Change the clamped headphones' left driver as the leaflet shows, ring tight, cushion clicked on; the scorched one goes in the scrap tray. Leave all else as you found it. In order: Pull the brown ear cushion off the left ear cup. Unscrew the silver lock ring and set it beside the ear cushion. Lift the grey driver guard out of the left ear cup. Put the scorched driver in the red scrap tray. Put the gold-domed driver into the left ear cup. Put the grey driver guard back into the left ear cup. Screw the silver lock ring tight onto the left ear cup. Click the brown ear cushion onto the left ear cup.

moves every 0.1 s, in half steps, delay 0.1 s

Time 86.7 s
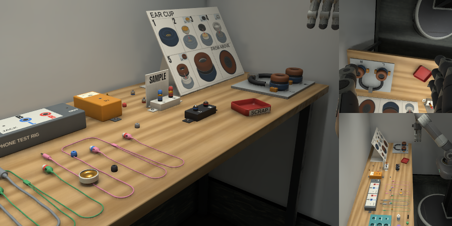C520 R615516492500600500442500419152t500408676i530590678m500590678r470590678e557427415

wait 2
R497504505500496500500
R495512512498492499500
R491520521495488497500e510510516
R487528528495484497500e517510518
R484534535495480497500e518514522
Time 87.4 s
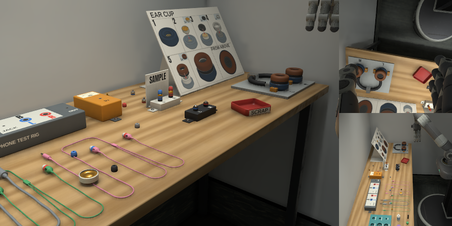C520 R613521497501600497449498414152t500408676i530590678m500590678r470590678e559429418

R482538540495476497500e519518526
R477540545497472497500e522520527
R473542548498470499500e524522527
R470542549498472501500e528522528
R468540552501472502500e530522527
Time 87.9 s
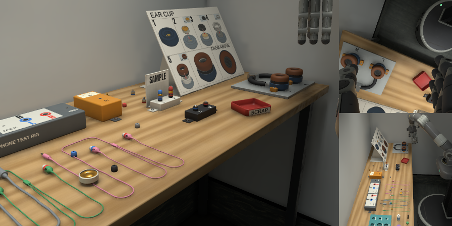C520 R606532509505600493474495404152t500408676i530590678m500590678r470590678e566435426

R466536552503472503500e531520525
R466528550505474505500e530518521
R470522545505478505500e527516518
R475518540505482505500e527514516
R478512535507486504500e523510510
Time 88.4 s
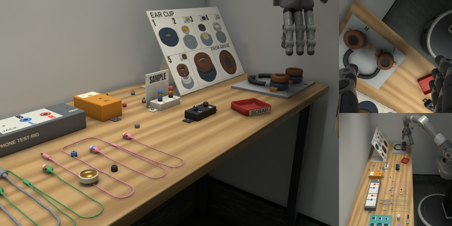C520 R598539522503600496495496400152t500408676i530590678m500590678r470590678e574442433

R482508527505488505500e519508508
R489504520505492503500e512506505
R492502510503496503500
hold
R500498500
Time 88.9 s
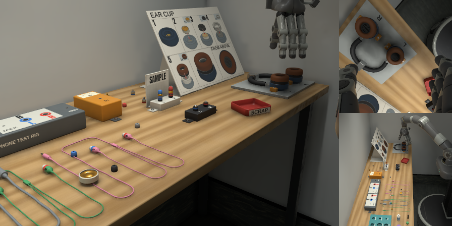C520 R595541527500600499503499400152t500408676i530590678m500590678r470590678e577443435

hold
hold
R500508500t500505500i500495500m500495500r500495500
R500516500t500512500i500488500m500488500r500488500
R501522498i500489500m500489500r500489500
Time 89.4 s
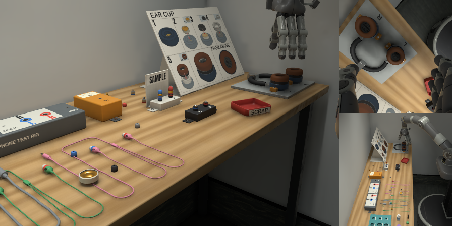C520 R595543527500600500503500400142t500416677i530581679m500581679r470581679e577444435

R501526498t500510499i500490499m500490499r500490499
R501532498t500508499i500490499m500490499r500490499
R500538500t500507500i500489500m500489500r500489500
R500540500t500506500i500488500m500488500r500488500
R500540500t500507500i500488500m500488500r500488500
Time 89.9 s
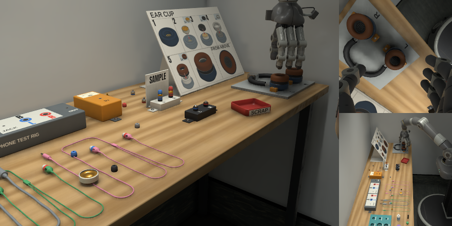C520 R595553527500600499503499400115t500427676i530565678m500565678r470565678e577448437

R500538500502500499500t500507500i500488500m500488500r500488500
R500534500t500508499i500488500m500488500r500488500
R499528498t500509499i500488500m500488500r500488500
R500524500t500510500i500495500m500495500r500495500
R500520500t500510500i500495500m500495500r500495500
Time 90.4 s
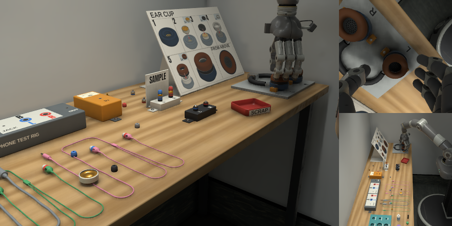C520 R595562527500600500503500400088t500438676i530550678m500550678r470550678e577452439

R500516500t500511500
R500514500t500511500
R500512500t500505500i500495500m500495500r500495500
Rt500502500i500499500m500499500r500499500
Rt500506500i500497500m500497500r500497500
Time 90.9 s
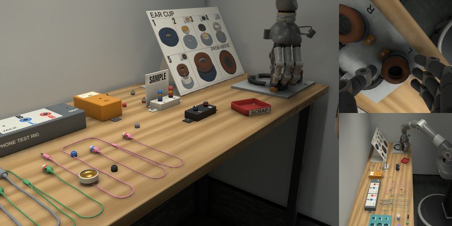C520 R595565527500600500503500400074t500448676i530545678m500545678r470545678e576453440

Rt500503500i500502500m500502500r500502500
hold
Rt500504500i500496500m500496500r500496500
R501500498t500512500i500488500m500488500r500488500
R501502498t500512500
Rt500512500i500488500m500488500r500488500
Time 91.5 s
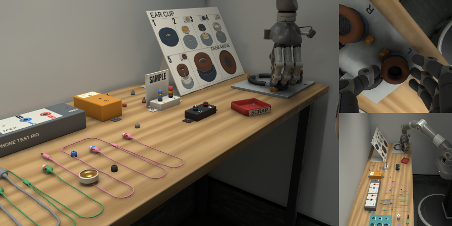C520 R595565527500600500503500400056t500458676i530537678m500538678r470537678e577453440

Rt500499500i500495500m500499500r500495500
Ri500495500r500495500
R500502500i500495500m500500499r500495500
R500502500i500495500r500495500
Ri500495500r500495500
R500500500i500495500r500495500
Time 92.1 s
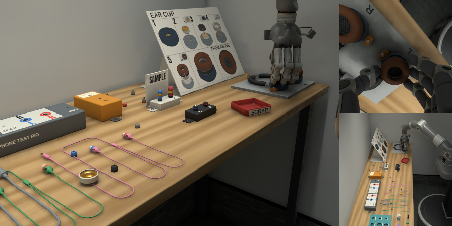C520 R595565527500600500503500400058t500457676i530528678m500538678r470528678e577453440

Ri500495500r500495500
Ri500495500r500495500
Ri500500499r500495500
Rr500495500
Rt500501500i500499500r500499500
Rt500512497i500492498m500495499r500495498
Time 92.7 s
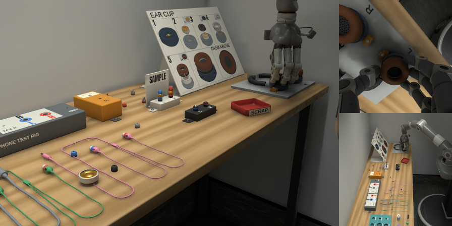C520 R595565527500600500503500400054t500459676i530524678m500537678r470520678e577453440

Rt500523494i500487497m500489498r500490496
Rt500530491i500483495m500485497r500485494
R500498500m500485497
R500492500t500529492i500483495m500484497r500485495
R500486500
R500482500
R499482498
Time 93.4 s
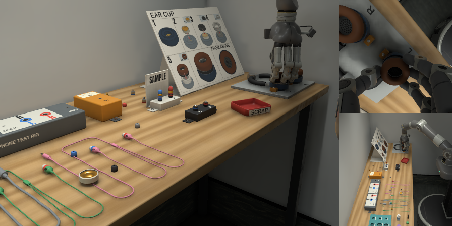C520 R595563527500600500503500400053t500460675i530523678m500536678r470519678e577452439

R500480500
R500478500
R500480500
R500484500
R500492500
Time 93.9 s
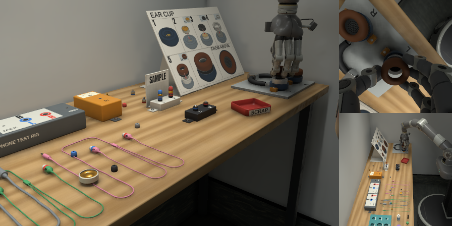C520 R595558527500600500503500400052t500461675i530522678m500536678r470519678e576450438

hold
hold
R475496500t500525493i500486495m500485496r500487495
R451494503t500524494i500487495m500486497r500488496e482498496
R427496505500502500500t500522494r500489496e472502497
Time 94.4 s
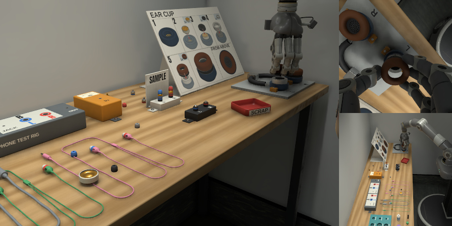C520 R591557527500600500503500400053t500461675i530522678m500537678r470519678e574449437

R413498506t500521495i500488496m500487497e460510496
R405500506499502498500r500490496e455514495
R402500505500504500500t500520495i500489496m500488497
R403500507
R406504506500502500500r500491497
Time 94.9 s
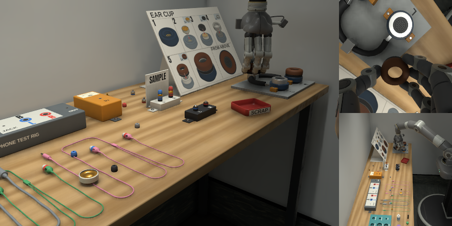C520 R566557529500600500501500400053t500460676i530522678m500537678r470519678e563453436

R413524506500502500500t500520495
R427544505500502500500
R457560503t500519495
R484562502
R498550501
